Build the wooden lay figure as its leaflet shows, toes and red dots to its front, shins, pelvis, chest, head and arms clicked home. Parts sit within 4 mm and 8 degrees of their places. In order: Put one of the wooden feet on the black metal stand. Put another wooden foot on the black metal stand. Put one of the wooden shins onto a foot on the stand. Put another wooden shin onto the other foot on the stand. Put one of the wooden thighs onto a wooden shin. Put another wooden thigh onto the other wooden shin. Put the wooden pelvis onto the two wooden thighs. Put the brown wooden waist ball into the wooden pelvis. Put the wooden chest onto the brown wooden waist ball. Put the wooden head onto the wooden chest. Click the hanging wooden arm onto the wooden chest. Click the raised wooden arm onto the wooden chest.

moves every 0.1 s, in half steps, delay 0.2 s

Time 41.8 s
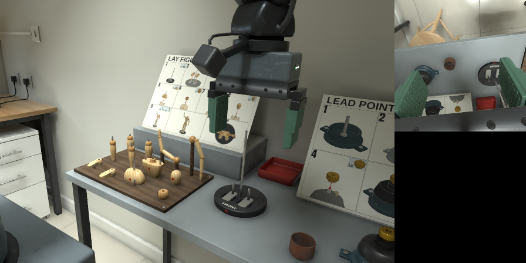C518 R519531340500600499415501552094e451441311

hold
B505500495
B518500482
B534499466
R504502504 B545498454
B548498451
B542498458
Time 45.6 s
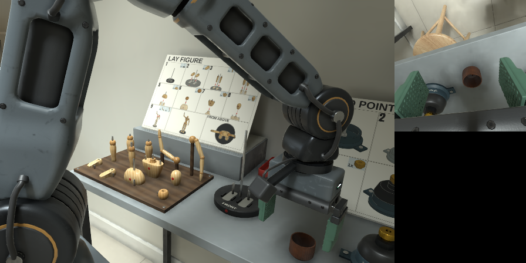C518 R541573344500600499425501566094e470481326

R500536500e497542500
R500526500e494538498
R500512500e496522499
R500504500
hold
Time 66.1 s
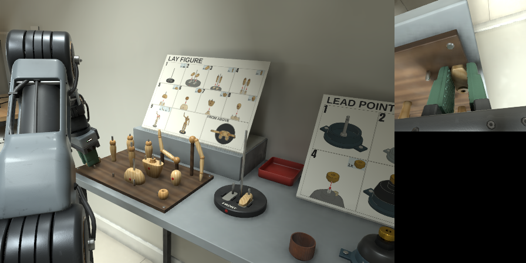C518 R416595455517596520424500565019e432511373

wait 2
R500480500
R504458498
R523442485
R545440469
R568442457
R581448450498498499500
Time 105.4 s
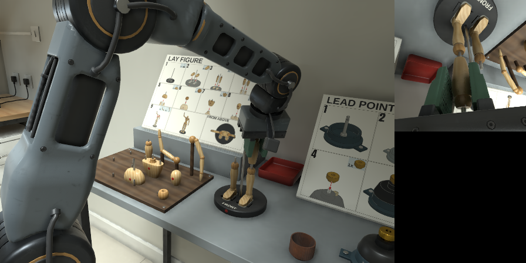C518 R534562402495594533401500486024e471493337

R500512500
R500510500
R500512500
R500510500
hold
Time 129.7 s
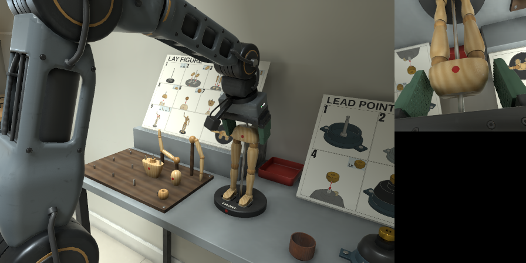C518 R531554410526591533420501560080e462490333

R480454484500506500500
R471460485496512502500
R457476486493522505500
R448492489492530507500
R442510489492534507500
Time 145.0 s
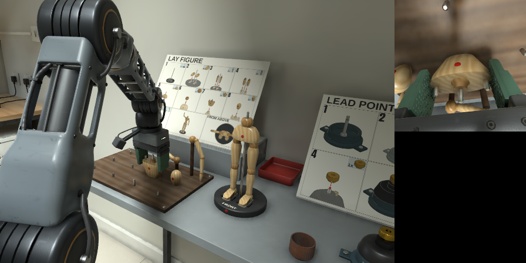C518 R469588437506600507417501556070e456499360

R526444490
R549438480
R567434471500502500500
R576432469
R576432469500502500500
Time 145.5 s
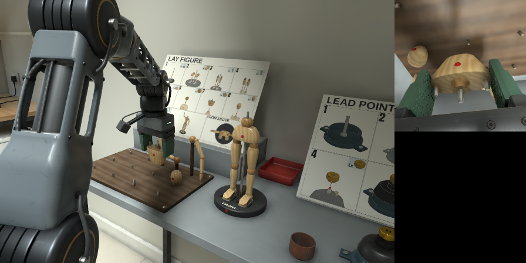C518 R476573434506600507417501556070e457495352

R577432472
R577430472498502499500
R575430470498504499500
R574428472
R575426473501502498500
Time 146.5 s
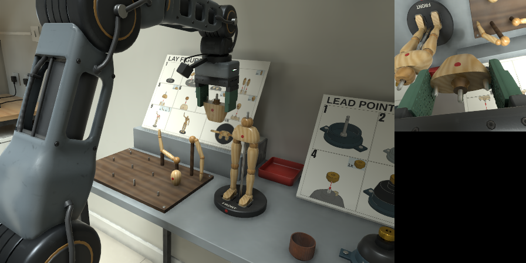C518 R516535418505600507420500560070e467494345

R555474457
R534492463
R515502478
hold
hold
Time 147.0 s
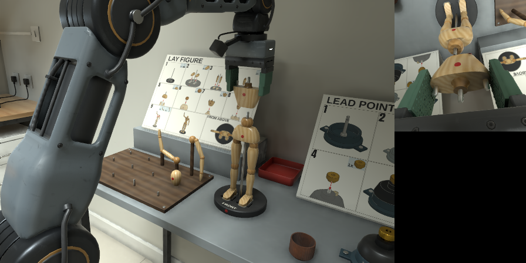C518 R529527408506600506420501560070e471494344

hold
R500502500
R500506500
R500510500
R500512500
R500512500
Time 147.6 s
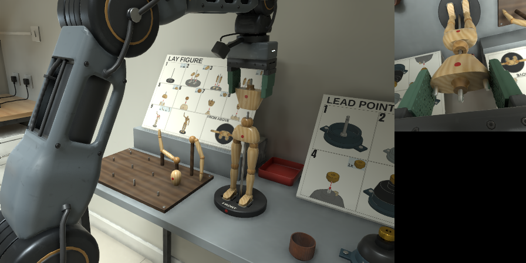C518 R530528407506600506420501560070e471494343

R502510501
R500510500
R500512500
R500512500
R500512500
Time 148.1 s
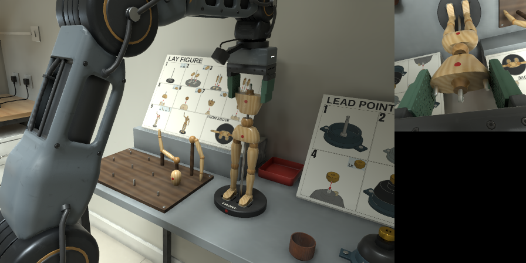C518 R530531408506600506420501560070e470494343

R500512500
R500510500
R500512500502500501500
R500500500500500500500
hold
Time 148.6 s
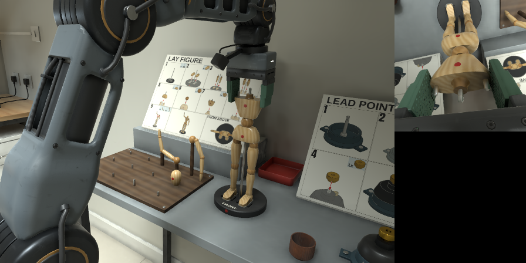C518 R530533408506600506420501560070e470494343

hold
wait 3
R502504501
R502510501
R502514501
R502518501
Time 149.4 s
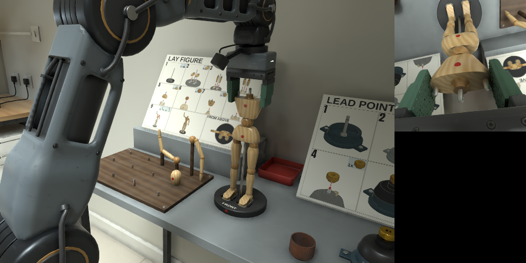C518 R530533408507600506420501560070e470494343

R502522501
hold
R502522501
hold
hold
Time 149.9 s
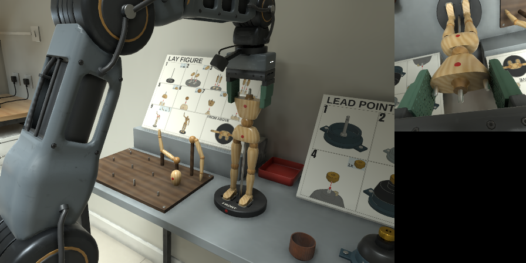C518 R530533408507599507420501560070e470494342

R502510501
R502498501
R502496501
hold
R500496500
hold
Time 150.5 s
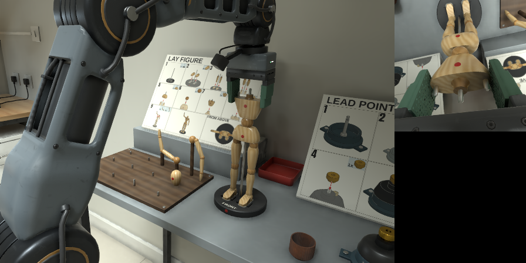C518 R530533408507600506420501560070e470494343

R500500500
hold
hold
hold
R502500501500500500512
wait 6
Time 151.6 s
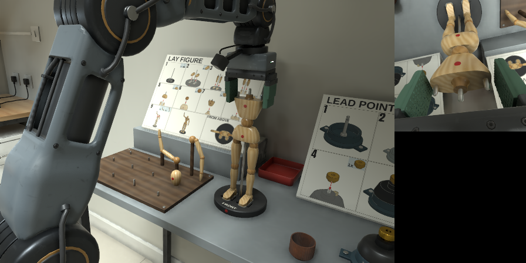C518 R530533408507600506420501560082e470494343

hold
R493484489
R483470479500500503462
R470468473
R458484476
R437514486500498500500
R426544497
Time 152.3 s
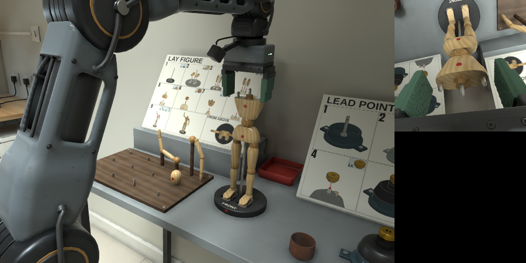C518 R526529404506600507420500560082e467492340

R426566510500498500500
R433576520500498500500
R440580526
R447582532499498502500
R450582537500496500500
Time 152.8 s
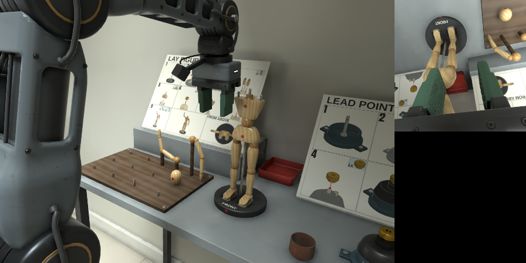C518 R507543406506600507419501559044e458490332

R453584539
R455584541502498501500
R456584542
R456582542500498500500
R459576539500498500500
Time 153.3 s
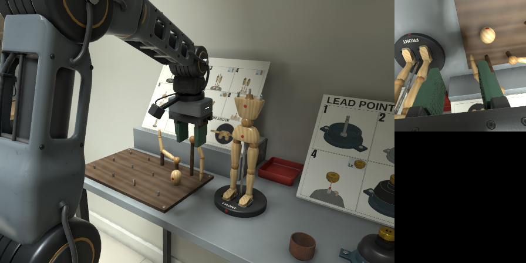C518 R495565416506600507418501557044e459491340

R469562529
R478542518502498501500
R488520508
hold
R500502500
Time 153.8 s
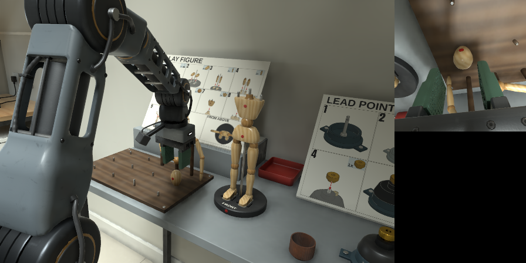C518 R486581424505600507417501556044e460494349

hold
R502502501
R505514504
R508530506500502500500
R506540505
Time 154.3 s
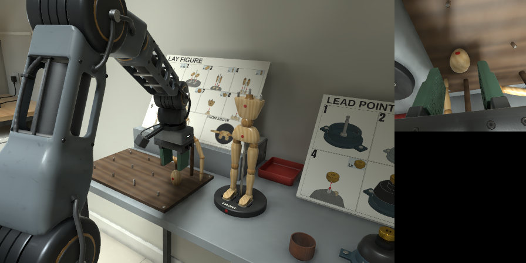C518 R486582424505600508417500556044e460494350

R502540501
R500534500
R500524500
R500514500
hold
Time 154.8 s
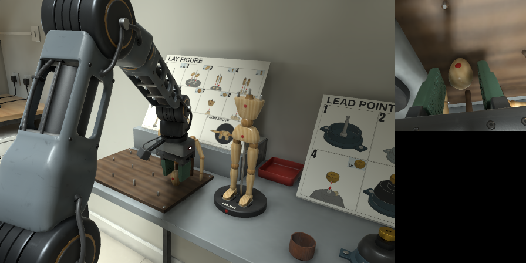C518 R487591425505600507417500556044e462497354

hold
R500498500500500500460
R500498500500500500460
R500500500500500500460
R500500500
hold
R500500500500500500463
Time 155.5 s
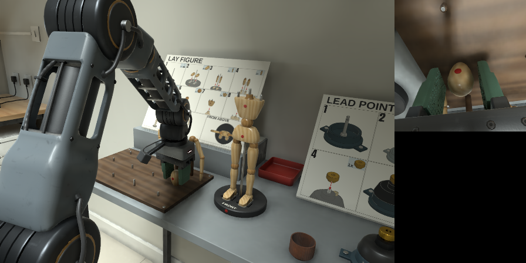C518 R487593425505600507417500556041e462497355

hold
hold
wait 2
R500480500
R500460500
R503444497
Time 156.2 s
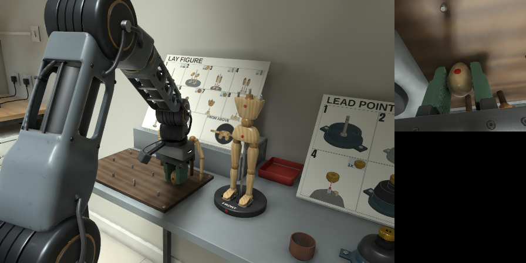C518 R487592425505600507417500556028e461496354

R505438494
R515422484
R524410476
R531404471
R534406471498502499500
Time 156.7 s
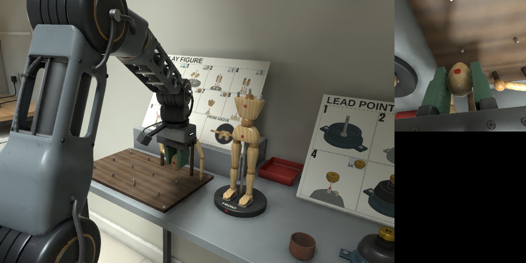C518 R489575423505600508417500556028e459492345

R538406472
R541406471
R542408473
R544410474500502500500
R550410476500504500500
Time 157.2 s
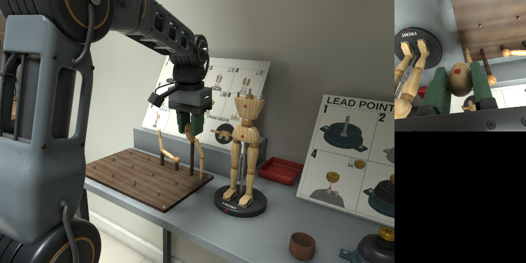C518 R499550415506600507418501557028e458490336

R554412477
R559416481498502499500
R565422486498504499500
R576438492
R584456498500502500500
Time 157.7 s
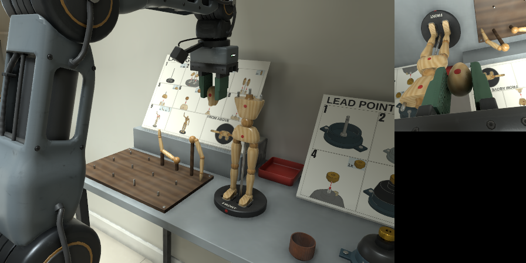C518 R511529409506600507419501559028e461491336

R573478502
R553494504500502500500
R527500504
hold
hold
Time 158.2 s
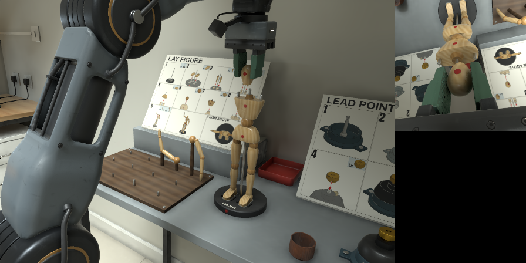C518 R529518407506600506421501561028e473496346

R500502500
hold
R500506500
R500508500
R500510500
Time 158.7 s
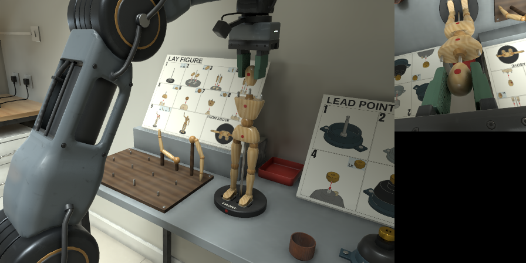C518 R530518408506600506421501561028e473496346

R500512500
R500512500
R500512500
R500514500
R502516501
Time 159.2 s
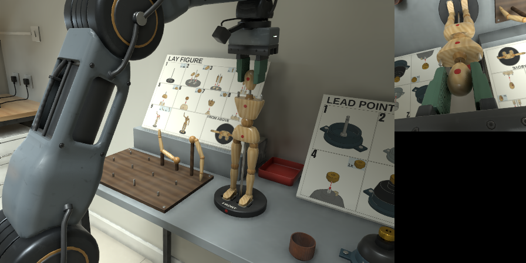C518 R530521408506600507421501561028e472495345

R502514501
R500518500
R502500501
hold
R500494500
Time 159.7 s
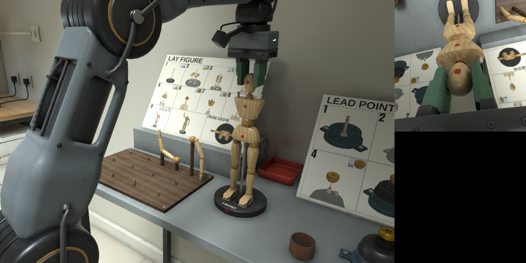C518 R529523408506600507421501561028e471495344

hold
hold
hold
R500500500
R500504500
R500510500
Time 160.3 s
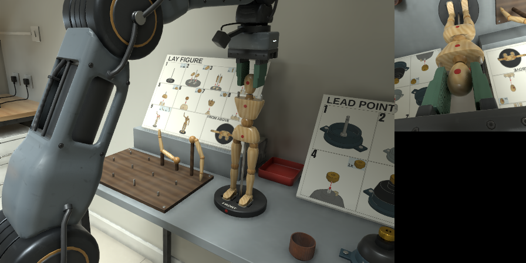C518 R530523408506600506421501561028e472495345

R500514500
R500516500
R500514500
hold
hold
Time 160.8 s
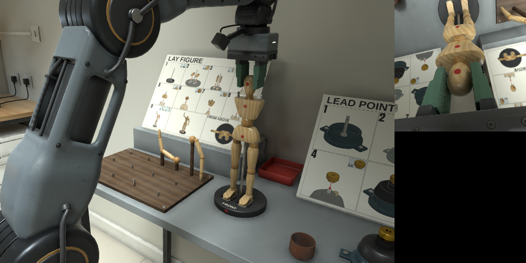C518 R529524408507600507421501561028e471495344

R502506501
R502498501
hold
R500496500
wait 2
R500500500
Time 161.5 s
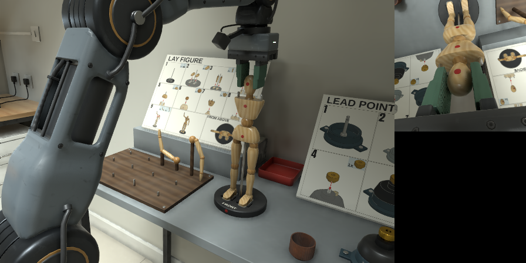C518 R530524408506600506421501561028e472495344

hold
hold
hold
R500500500500500500513
hold
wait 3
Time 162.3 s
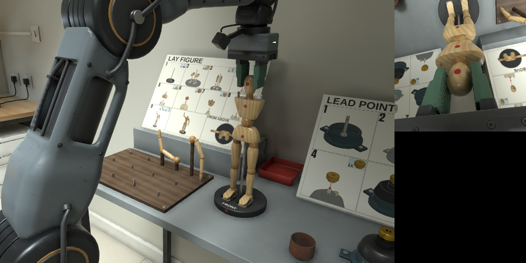C518 R530524408506600506421501561036e471495344

hold
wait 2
R495482493
R490464487500498500494
R483452489500492500500
R479452504500484500500
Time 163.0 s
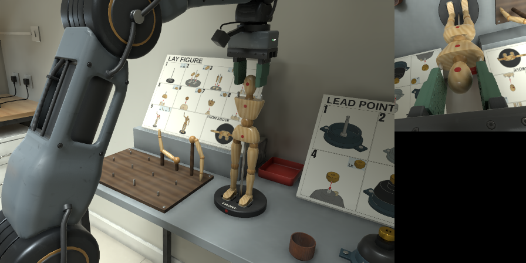C518 R528520406506600506420501561041e471495344

R469462532500468500500
R462474557500452500500
R460494573500444500500
R460512576500442500500
R460530573500442500500
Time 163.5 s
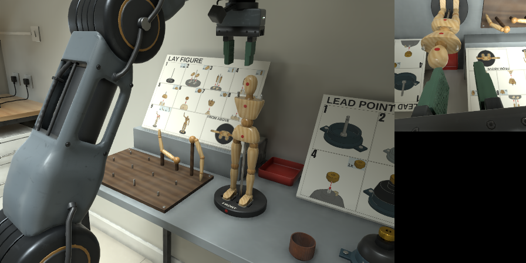C518 R521511414504600508407501537035e472496348

R461546568500442500500
R462560560500442500500
R463572552500442500500
R465580544500442500500
R467584535502442501500
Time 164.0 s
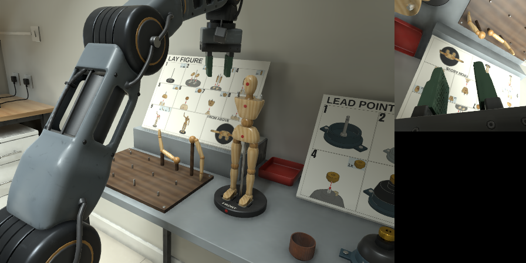C518 R510525433499600508402501478035e472502360

R469588526502442501500
R469590516500442500500
R472590506500444500500
R478586498500446500500
R485566493500458500500
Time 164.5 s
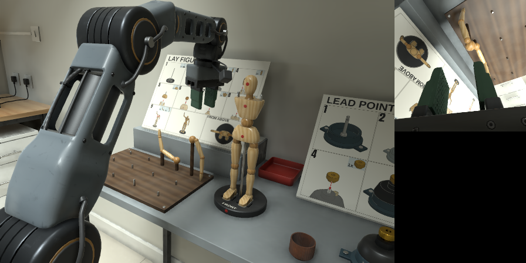C518 R502548440495600506427500432035e469502361

R492546491500474500500
R498522493500488500500
hold
R500500500
R500500500500500500500
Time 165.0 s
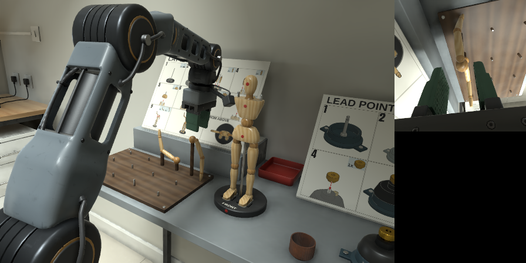C518 R500559439494600504444500417035e468501360

hold
R500502500
R496514502500504500500
R492528504500508500500
R493538502
R497540500502504501500
R500534500
R500524500500500500500
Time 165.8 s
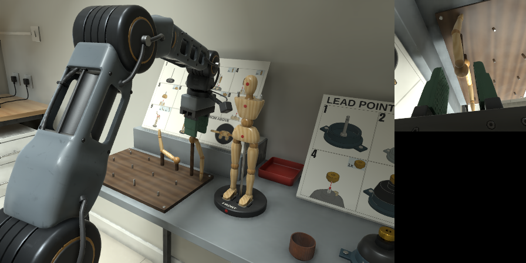C518 R499565439494600504441500419035e468502361

R500512500
hold
hold
R500500500500500500464
hold
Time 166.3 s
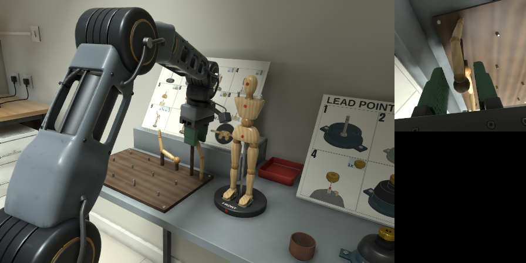C518 R499570439494600505441500419035e468502362

hold
hold
hold
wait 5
R500480500
R500456500
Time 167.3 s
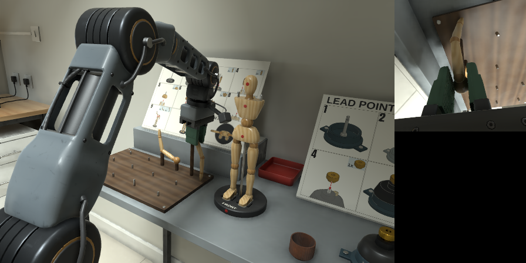C518 R499570439494600505441500419020e468502362

R497430495
R494416485
R494404472
R495400458500502500500
R504402447
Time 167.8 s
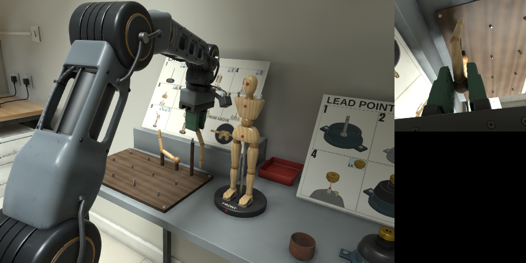C518 R498554437494600505441500419020e466499357

R513406439
R524412435
R534418432500502500500
R548426431
R559436429497502500500
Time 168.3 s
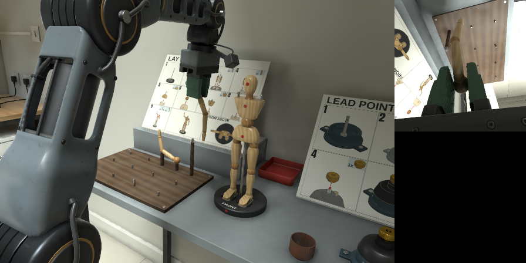C518 R501529422494600505440501420020e464493345

R569446430497502500500
R578458432500504500500
R588476438
R595496448
R592528474
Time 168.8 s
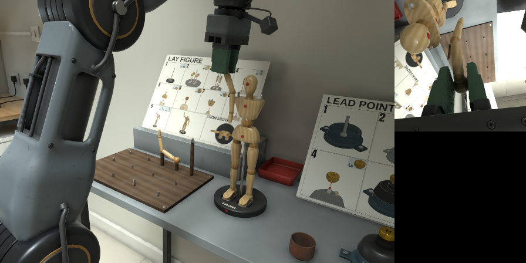C518 R515515405494600505438500422020e467493341

R579552497498502499500
R552556518
R524542527
R507522521
R501508508
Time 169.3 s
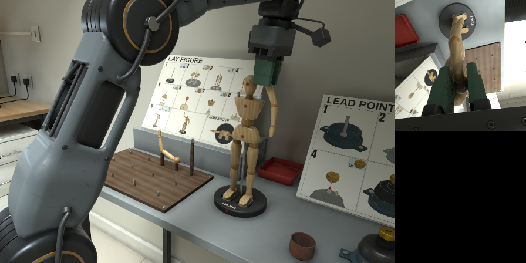C518 R536523400494600505437500422020e478498346

hold
hold
R500502500
R500506500
R500510500
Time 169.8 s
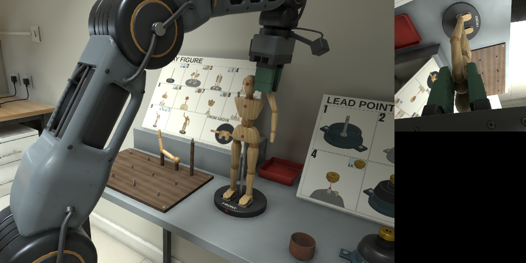C518 R537525402494600505437500422020e478498346

R500512500
R500510500
R500510500500498500500
R500512500
R500512500
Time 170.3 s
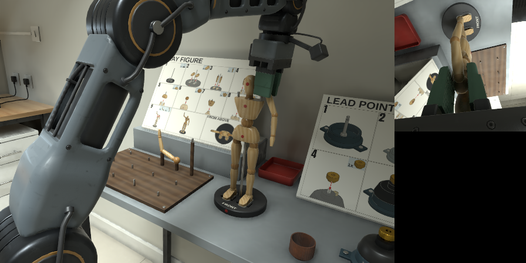C518 R537527402494600505437500422020e478497346

R500512500
R500512500
R500512500
R500500500
hold
